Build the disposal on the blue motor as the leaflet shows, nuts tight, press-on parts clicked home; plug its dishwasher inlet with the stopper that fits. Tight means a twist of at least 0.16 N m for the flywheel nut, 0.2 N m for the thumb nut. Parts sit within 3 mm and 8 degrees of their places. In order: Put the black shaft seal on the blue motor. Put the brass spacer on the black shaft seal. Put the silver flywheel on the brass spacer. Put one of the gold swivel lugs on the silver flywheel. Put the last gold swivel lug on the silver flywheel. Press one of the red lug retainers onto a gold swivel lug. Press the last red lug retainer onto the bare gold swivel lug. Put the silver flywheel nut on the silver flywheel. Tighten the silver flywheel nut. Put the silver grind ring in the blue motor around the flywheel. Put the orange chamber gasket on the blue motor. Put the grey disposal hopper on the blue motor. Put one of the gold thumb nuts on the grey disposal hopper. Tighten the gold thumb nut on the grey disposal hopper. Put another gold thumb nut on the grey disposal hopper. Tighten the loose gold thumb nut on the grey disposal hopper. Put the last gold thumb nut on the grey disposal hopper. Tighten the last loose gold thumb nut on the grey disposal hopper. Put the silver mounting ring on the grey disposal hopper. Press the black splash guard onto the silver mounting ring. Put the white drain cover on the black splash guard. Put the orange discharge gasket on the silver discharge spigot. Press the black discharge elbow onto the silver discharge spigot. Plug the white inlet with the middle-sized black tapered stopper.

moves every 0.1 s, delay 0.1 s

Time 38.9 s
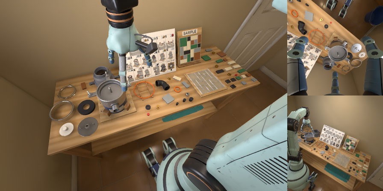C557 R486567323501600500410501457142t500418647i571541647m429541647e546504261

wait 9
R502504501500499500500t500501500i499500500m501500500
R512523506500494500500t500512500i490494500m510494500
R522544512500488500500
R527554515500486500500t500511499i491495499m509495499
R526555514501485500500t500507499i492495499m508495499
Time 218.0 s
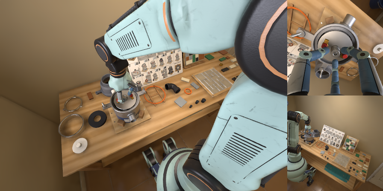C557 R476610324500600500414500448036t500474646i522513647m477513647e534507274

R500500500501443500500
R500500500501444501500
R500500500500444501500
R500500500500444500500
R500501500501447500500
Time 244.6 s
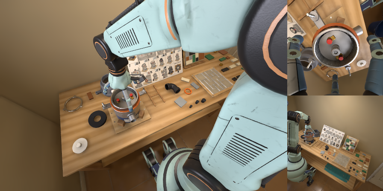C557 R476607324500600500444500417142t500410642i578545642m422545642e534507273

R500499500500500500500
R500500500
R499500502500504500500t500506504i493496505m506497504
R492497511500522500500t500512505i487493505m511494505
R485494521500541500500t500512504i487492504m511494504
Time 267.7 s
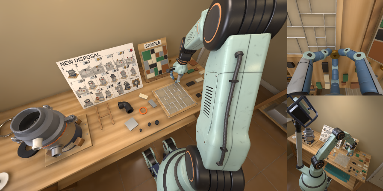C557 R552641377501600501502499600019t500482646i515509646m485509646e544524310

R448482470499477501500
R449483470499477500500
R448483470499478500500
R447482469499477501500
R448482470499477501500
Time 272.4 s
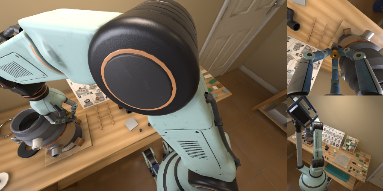C557 R420605297500600500410500457019t500481646i515508646m486508646e501520277

R500504501
R500505501
R500505501
R500505501
R500499501m511493495
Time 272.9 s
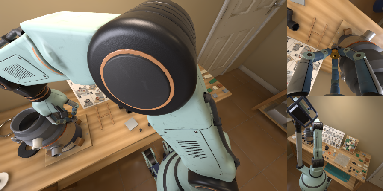C557 R420607297500600500410500457019t500481646i515509646m486508646e500521277

R500497501
Ri486492492m511492494
hold
hold
hold
R500499502500523500500
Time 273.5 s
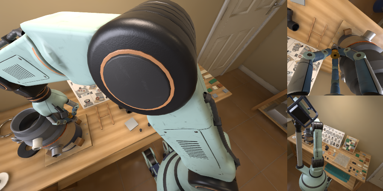C557 R420607297500600500410500457019t500481646i515509646m486508646e500521277

R500500502500543500500
R500500502500532500500
R500499501500512500500
hold
hold
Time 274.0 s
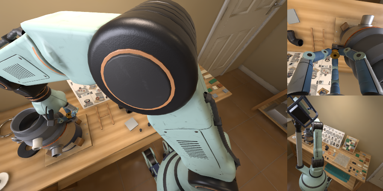C557 R420607297500600500400500498019t500481646i515509646m486508646e500521277

R500500501t500507497i490493495m509495496
Rt500502499i496498499m503498499
Rt500499500i501501500m499501500
Rt500497500i502502500m497501500
Rt500495500i504503500m495502500
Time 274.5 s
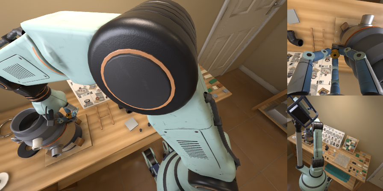C557 R420607298500600500400500498022t500480646i517510647m485509646e500521277

Rt500483500i515509499m484509500
Rt500484500i519511499m484510500
Ri520511499
Ri516511499
Ri510509499
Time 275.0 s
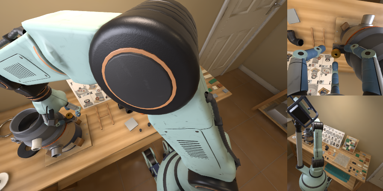C557 R420607298500600500400500498059t500463646i535517646m469518646e501520277

hold
R498498500i503508500
R498494499i501507501
R498485499i499507501
R498479499i497506501
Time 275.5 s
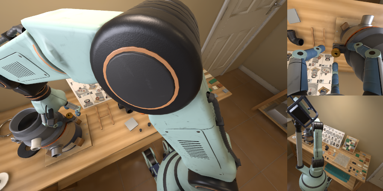C557 R420605298500600500400500497065t500462646i540520646m467519646e501520277

R499485500i496505501
R499494500i495504501
Ri495502501
Ri495501500
R501499501500503500500t500492500i502505500m493504500
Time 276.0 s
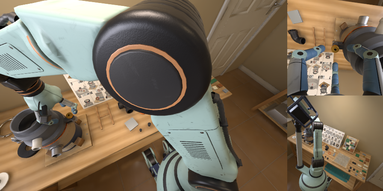C557 R420600298500600500400500497062t500462646i535522647m467519646e502519277

R508495501500520499500t500480500i516512499m483510500
R515490501501538498500t500471500i531519497m473515500
R519488501502546497500t500465500i543525493m468518500
R520490500502548498500t500475500i539524490
R519495500502548498500i533522488m486508499
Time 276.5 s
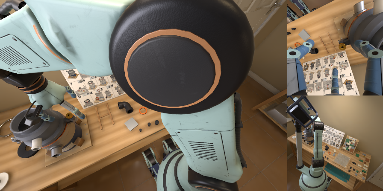C557 R427596298503600501413501549126t500427647i560532648m437536648e506517276

R519498501502549498500t500495500i524521487
R520503502503548498500t500498500m499501500
R522505503504548498500i498500501
R523505505504548499500i487491508
R521506507504547499500i487490508
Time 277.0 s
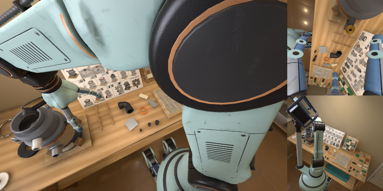C557 R439596299507600503485498599142t500418647i583551640m429541647e515513275

R516508512504547499500i492493504
R510509516505547499500i498497500
R503509520506547499500i501500498
R498509521506546500500
R496513518505540500500
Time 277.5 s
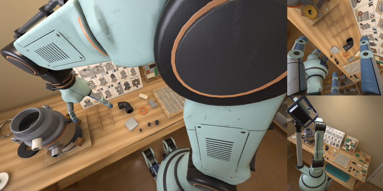C557 R445601307511599505566489574142t500418647i569540649m429541647e516512276

R496515514505532500500
R497511509503518500500
R498504503501506500500
hold
hold
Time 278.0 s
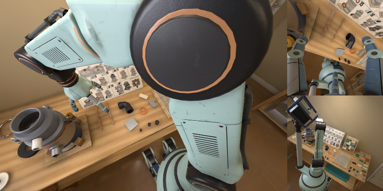C557 R443605313513599505589486542142t500418647i571541647m429541647e511516279

R491499498501499501500
R485498493
R494499477
R509500467
R523501486
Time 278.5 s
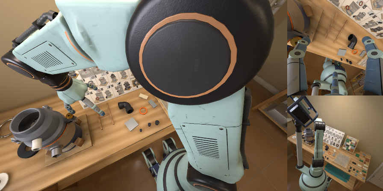C557 R441605307512599507590486542142t500426649i571541647m429541647e510516277

R523499518t500491497
R498500526t500497499
R473501510t500500499
R479501483t500501500
R504500468
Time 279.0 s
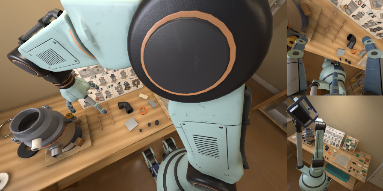C557 R440605310512599506589486543142t500419647i571541647m429541647e511516278

R524501487t500494498
R524500517t500490497
R497500525t500497499
R472501510
R479501482t500501500
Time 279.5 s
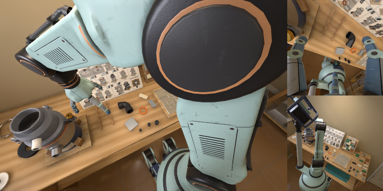C557 R443605311512599506589487543142t500417646i571541647m429541647e514514277

R504500467
R524500486
R524500517t500490497
R498501525t500497499
R473501511
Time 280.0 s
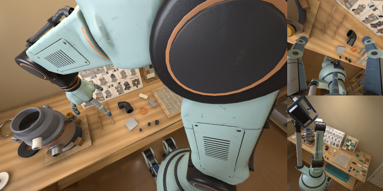C557 R447605310512599507589487543142t500417646i571541647m429541647e515513277

R479501483t500501500
R504500467
R524500485
R524499517t500491497
R498501526t500497499
